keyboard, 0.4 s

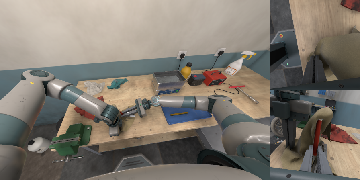R -88 616 308, -91 37 -19, -21 -2 98, 14. L -120 659 201, 0 100 0, -15 0 99, 3. Base. Head -8 48. Camera 1575, 0 75 67, 100 0 0

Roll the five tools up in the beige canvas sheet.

R> x10 L> f6 z3
